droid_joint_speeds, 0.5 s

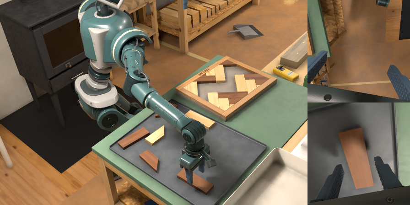R joints 70 119 -96 46 -66 80 -5, -16 -802 55, 1 0 -100, -94 -33 -1, 56. L joints 128 10 -96 78 -53 98 -111, 417 -6 300, 0 0 -100, 0 100 0, 110. Torso joints 328. Base. Camera -505 -1576 1125, 33 71 -62, 87 -48 -9

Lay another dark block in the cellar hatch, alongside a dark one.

[0.02, -0.02, -0.05, 0.00, 0.00, -0.04, 0.00, 0.49, 0.00, 0.00, 0.00, 0.00, 0.00, 0.00, 0.00, 0.00, 0.000, 0.000, 0.000, 0.000]
